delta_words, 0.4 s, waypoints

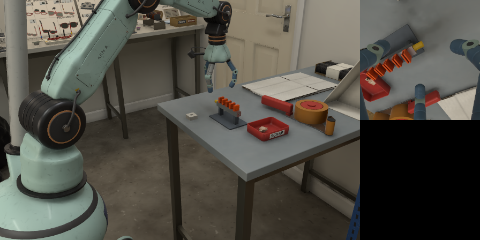R 119 404 1115, 1 100 0, 52 0 85, 89, tips 0 -52 146, 46 26 147, -45 26 147. Camera 522, -2 44 90, 100 4 0

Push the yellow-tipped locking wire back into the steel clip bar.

R left 11 up 62 away 21 tipaway 0 open 1t500500500i499500500m500501500
